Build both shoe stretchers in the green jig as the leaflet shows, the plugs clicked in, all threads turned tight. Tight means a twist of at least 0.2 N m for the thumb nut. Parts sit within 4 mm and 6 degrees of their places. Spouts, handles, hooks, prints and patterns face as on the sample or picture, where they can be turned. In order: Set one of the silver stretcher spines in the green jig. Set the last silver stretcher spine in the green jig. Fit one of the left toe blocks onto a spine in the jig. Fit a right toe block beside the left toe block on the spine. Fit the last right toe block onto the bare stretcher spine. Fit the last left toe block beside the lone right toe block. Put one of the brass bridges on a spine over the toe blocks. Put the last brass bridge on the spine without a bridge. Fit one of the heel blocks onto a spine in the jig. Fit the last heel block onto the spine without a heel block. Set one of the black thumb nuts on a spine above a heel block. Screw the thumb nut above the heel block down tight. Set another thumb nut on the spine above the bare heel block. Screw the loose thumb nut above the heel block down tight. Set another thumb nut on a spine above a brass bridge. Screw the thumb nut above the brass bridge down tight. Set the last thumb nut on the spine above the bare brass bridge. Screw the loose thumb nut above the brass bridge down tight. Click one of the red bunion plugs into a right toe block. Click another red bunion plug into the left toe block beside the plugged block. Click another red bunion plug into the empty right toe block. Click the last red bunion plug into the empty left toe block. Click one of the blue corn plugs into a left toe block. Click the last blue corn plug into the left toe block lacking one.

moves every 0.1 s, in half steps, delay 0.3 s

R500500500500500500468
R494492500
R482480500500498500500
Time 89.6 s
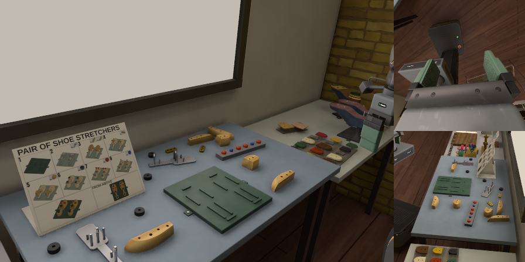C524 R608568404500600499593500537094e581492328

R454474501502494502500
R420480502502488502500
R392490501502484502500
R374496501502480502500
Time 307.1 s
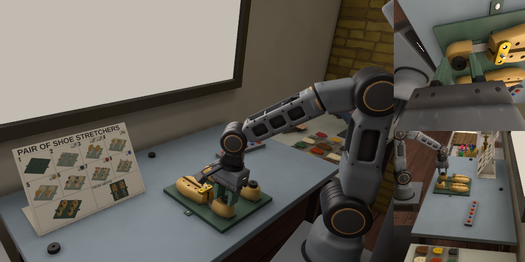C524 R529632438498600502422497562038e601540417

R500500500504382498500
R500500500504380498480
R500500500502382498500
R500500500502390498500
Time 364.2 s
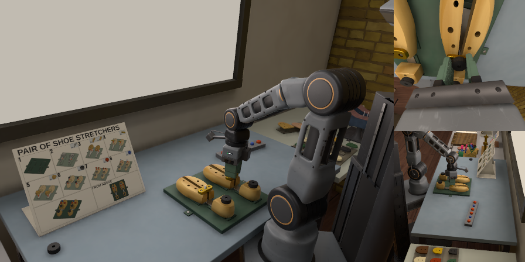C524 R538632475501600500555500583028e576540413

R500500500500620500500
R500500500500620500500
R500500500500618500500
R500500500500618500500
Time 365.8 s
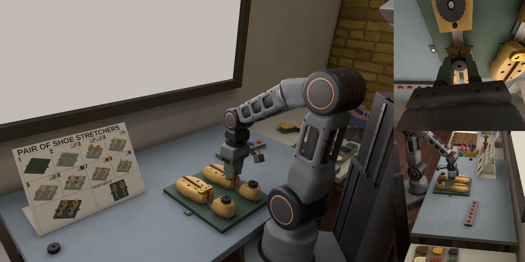C524 R538632475501600500428500430028e576540413

R500500500500500500510
R500500500500500500509
hold
hold
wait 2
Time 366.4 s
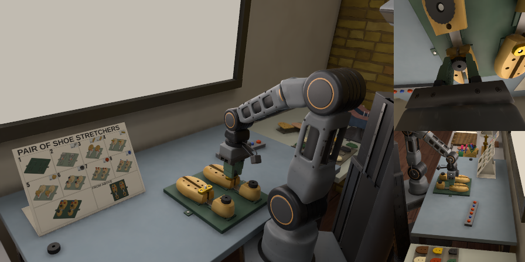C524 R538632475501600500425500434031e576540413

R500500500500476500500
R500500500500436500500
R500500500500404500500
R500500500500392500500
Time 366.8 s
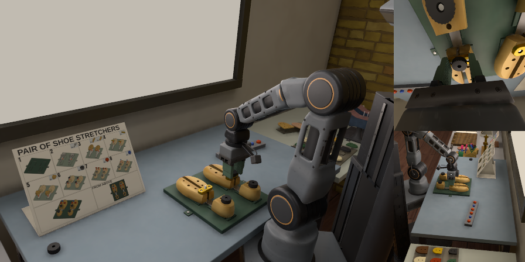C524 R538632475501600500425500434037e576540413

R500500500500392500500
R500500500500392500500
R500500500500392500500
R500500500500392500500
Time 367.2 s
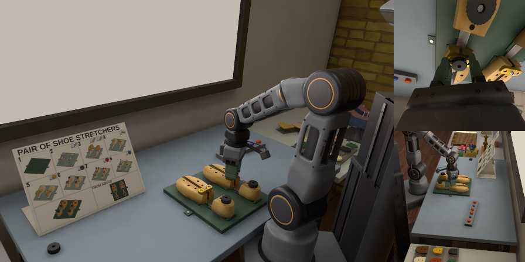C524 R538632475501600500473500404037e576540413

R500500500500392500500
R500500500500390500500
R500500500500390500500
R500500500500390500500
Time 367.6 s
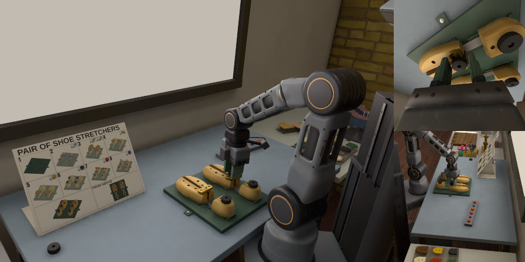C524 R538632475501600500548500412037e576540412

R500500500500392500500
R500500500500392500500
R500500500500392500500
R500498500500390498500
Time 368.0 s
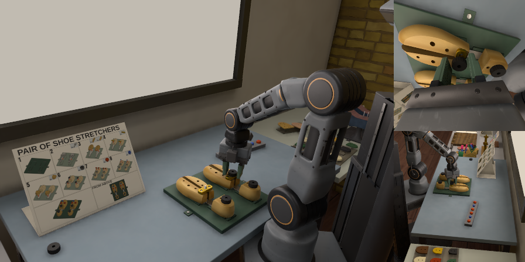C524 R538632475500600500596500472037e577540412

R500498502500392498500
R500500502500392500500
R500502500500392500481
R500500498500392500500
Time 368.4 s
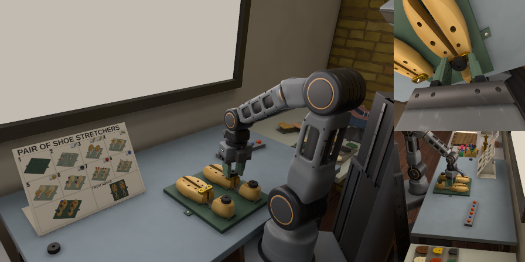C524 R538632475501600500588499548037e577540412

R500500500500416500500
R500500500500456500500
hold
hold
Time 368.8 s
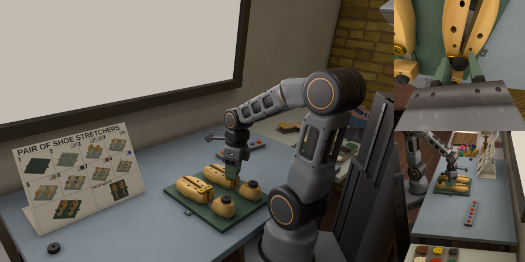C524 R538632475501600500530500595032e576540413

R500500500500500500500
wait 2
R500500500500542500500
R500500500500586500500
R500500500500608500500
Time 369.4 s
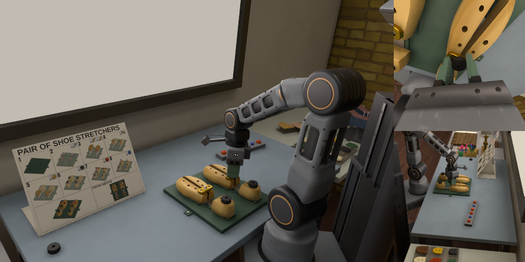C524 R538632475501600500511500599028e576540413

R500500500500608500500
R500500502500608500500
R500500502500610500500
R500500502500608500500
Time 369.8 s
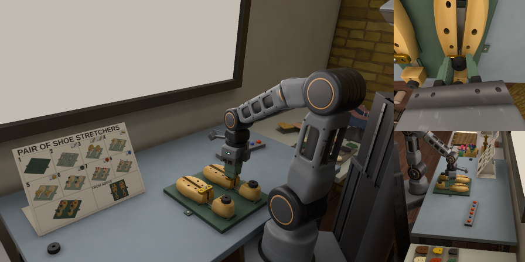C524 R538632475501600500563500578028e576540413

R500500502500610500500
R500500502502612500500
R500500502500612500500
R500500500500614500500
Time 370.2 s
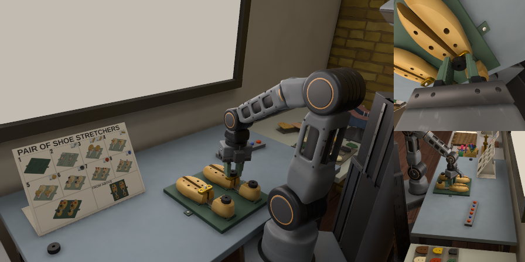C524 R538632475501600500599499512028e576540413

R500500500500616500500
R500500500500618500500
R502500500500618500500
R502500500500616500500
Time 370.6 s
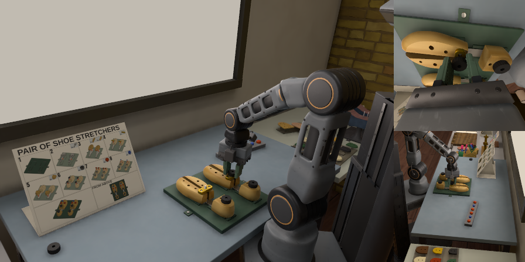C524 R538632475501600500581499441030e576540413

R500500500500618500500
R500500500500618500500
R500500500500616500500
R500500500500616500500
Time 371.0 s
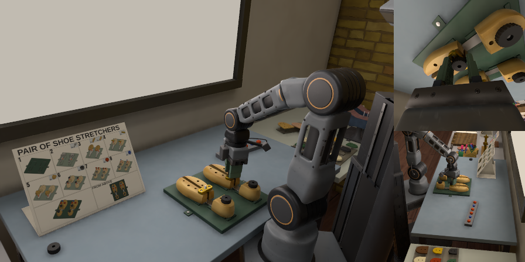C524 R538632475501600500515500401029e576540413

R500500500500610500500
R500500500500576500500
R500500500500534500500
hold
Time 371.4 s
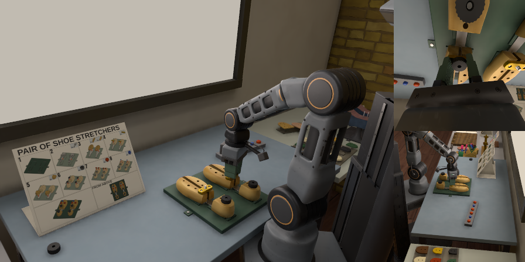C524 R538632475501600500443500418030e576540413

hold
R500500500500506500510
hold
hold
hold
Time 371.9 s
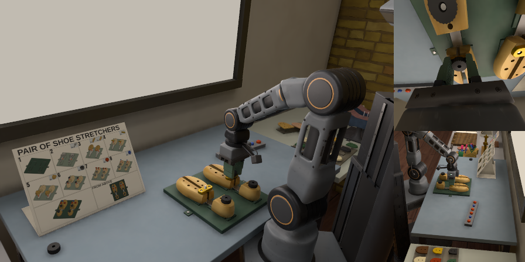C524 R538632475501600500426500432028e576540413

hold
hold
hold
hold
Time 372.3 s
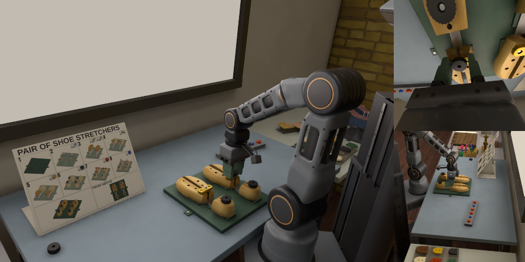C524 R538632475501600500425500434038e576540413

R500490500
R500478500500498500511
R496462498502496500500
R490456494500488500500
R472468481500466500500
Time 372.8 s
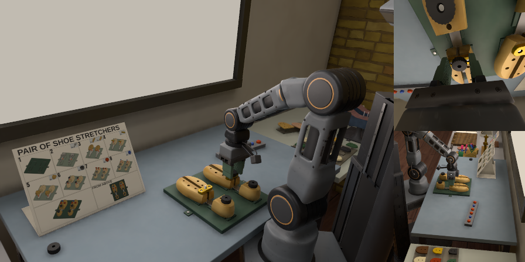C524 R538632475501600499425500434038e577540412

R451488469500442500500
R427498454500418500500
R411500446500398500500
R404500439498390500500
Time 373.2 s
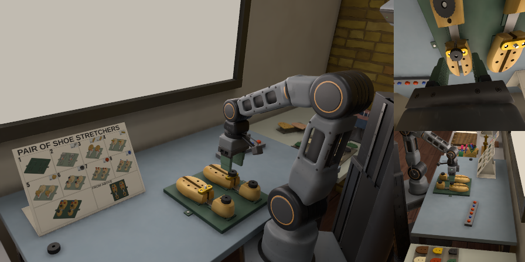C524 R535624474501600500433501426049e579541409

R400502437498388500500
R398502437500390500500
R398500435500394500500
R400500437498398500500
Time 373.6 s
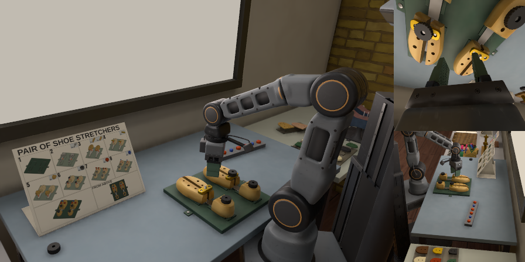C524 R519624463501600501493501400049e579540414

R400500435498398502500
R398502435498400502500
R398500435498404502500
R398502437498408500500
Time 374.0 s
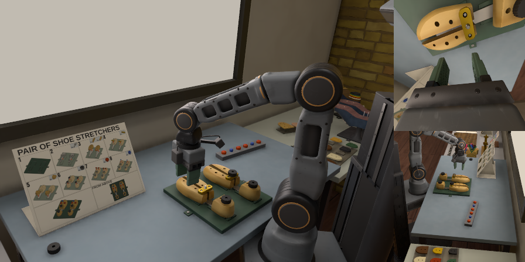C524 R498624450502600501564500423049e569540420

R398502435500410500500
R400502435500412500500
R400500437498414502500
R398500437498416502500
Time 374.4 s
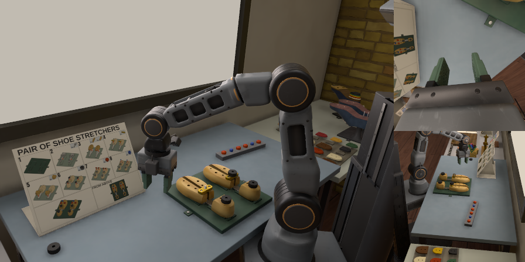C524 R477624437501600501598499481049e554542422

R398502437500418502500
R400502437500420500500
R400502439500420500500
R398506437498420500500
